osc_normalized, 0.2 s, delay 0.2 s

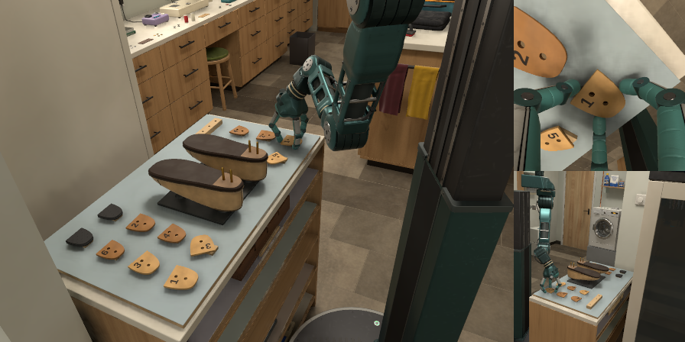R 225 -390 29, 1 1 -100, -97 24 0, 56, tips 0 -36 153, 32 18 152, -32 18 152. Base. Camera 243 709 664, 7 -82 -57, -100 -5 -5

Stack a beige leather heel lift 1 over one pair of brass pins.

[0.000, 0.000, 0.061, 0.000, 0.000, 0.000, 0.51, 0.000, 0.000, 0.000, 0.000, 0.000, 0.000, 0.000, 0.000, 0.000, 0.000, 0.000, 0.000]
